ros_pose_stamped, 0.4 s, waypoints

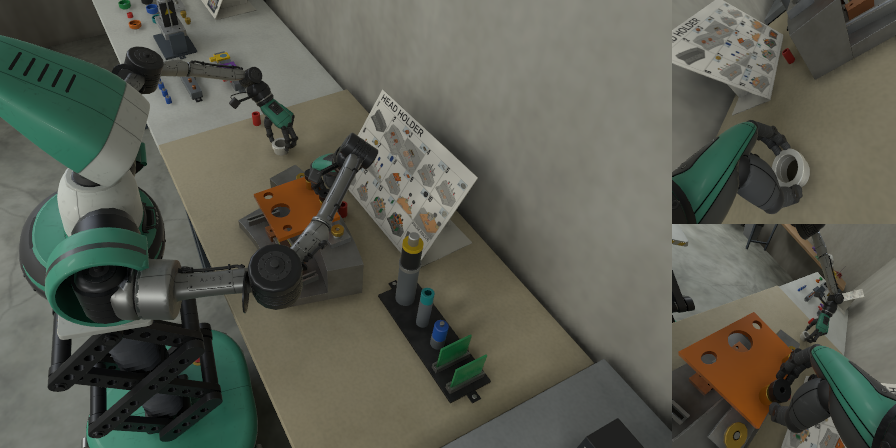R 515 48 225, 2 0 -100, -37 93 -1, 32, tips 15 23 124, 24 70 126, 6 70 126, -10 40 66, -22 39 59. L 485 501 36, 0 0 -100, -65 76 0, 50, tips 16 -15 124, 25 -79 126, 7 -80 125, -10 -43 56, -22 -42 51. Base. Camera 276 -881 1168, 18 65 -74, 96 -28 -1
right_pose: {position: {x: 0.5149, y: 0.0484, z: 0.2252}, orientation: {x: -0.186, y: 0.982, z: -0.002, w: 0.008}}
right_gripper: {position: 0.0318}
right_thumb: {thumb_x: 0.0150, thumb_y: 0.0233, thumb_z: 0.1242}
right_index: {index_x: 0.0238, index_y: 0.0703, index_z: 0.1260}
right_middle: {middle_x: 0.0060, middle_y: 0.0698, middle_z: 0.1255}
right_ring: {ring_x: -0.0099, ring_y: 0.0401, ring_z: 0.0659}
right_little: {little_x: -0.0218, little_y: 0.0394, little_z: 0.0592}
left_pose: {position: {x: 0.4845, y: 0.5007, z: 0.0362}, orientation: {x: -0.345, y: 0.939, z: 0.000, w: 0.002}}
left_gripper: {position: 0.0497}
left_thumb: {thumb_x: 0.0162, thumb_y: -0.0150, thumb_z: 0.1243}
left_index: {index_x: 0.0245, index_y: -0.0792, index_z: 0.1255}
left_middle: {middle_x: 0.0067, middle_y: -0.0802, middle_z: 0.1250}
left_ring: {ring_x: -0.0098, ring_y: -0.0435, ring_z: 0.0556}
left_little: {little_x: -0.0221, little_y: -0.0417, little_z: 0.0509}
base: {forward: 0.0000, left: 0.0000, turn_left: 0.000}

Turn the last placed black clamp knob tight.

right_pose: {position: {x: 0.5135, y: 0.0492, z: 0.2252}, orientation: {x: -0.351, y: 0.936, z: -0.001, w: 0.006}}
right_gripper: {position: 0.0133}
right_thumb: {thumb_x: 0.0156, thumb_y: 0.0355, thumb_z: 0.1215}
right_index: {index_x: 0.0228, index_y: 0.0612, index_z: 0.1238}
right_middle: {middle_x: 0.0062, middle_y: 0.0625, middle_z: 0.1236}
right_ring: {ring_x: -0.0099, ring_y: 0.0401, ring_z: 0.0640}
right_little: {little_x: -0.0208, little_y: 0.0394, little_z: 0.0583}
left_pose: {position: {x: 0.4843, y: 0.5010, z: 0.0361}, orientation: {x: -0.345, y: 0.939, z: 0.000, w: 0.002}}
left_gripper: {position: 0.0348}
left_thumb: {thumb_x: 0.0182, thumb_y: -0.0500, thumb_z: 0.1143}
left_index: {index_x: 0.0222, index_y: -0.0602, index_z: 0.1223}
left_middle: {middle_x: 0.0063, middle_y: -0.0622, middle_z: 0.1200}
left_ring: {ring_x: -0.0099, ring_y: -0.0437, ring_z: 0.0554}
left_little: {little_x: -0.0217, little_y: -0.0417, little_z: 0.0509}
base: {forward: -0.0001, left: -0.0001, turn_left: 0.000}
